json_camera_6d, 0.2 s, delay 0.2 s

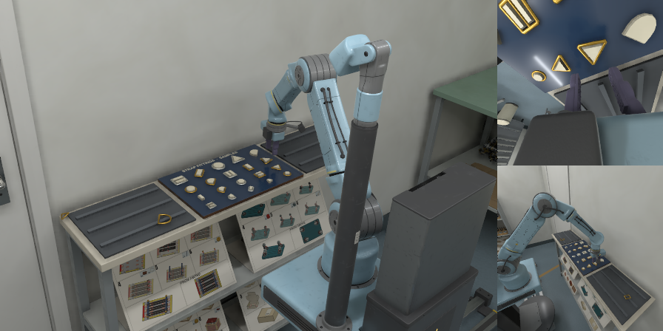R 89 -51 1949, -5 85 53, -43 -49 76, 39. Base. Camera 1847, 3 -86 -51
{"arm": {"position": [0.089, -0.051, 1.949], "rotation": [-0.902, 0.185, -0.390, -0.428, -0.495, 0.756], "gripper": 0.039}, "base": [0.000, 0.000, 0.000]}

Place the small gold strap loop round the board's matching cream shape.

{"arm": {"position": [0.170, -0.081, 2.005], "rotation": [-0.919, 0.163, -0.360, -0.391, -0.510, 0.766], "gripper": 0.039}, "base": [0.000, 0.000, 0.000]}
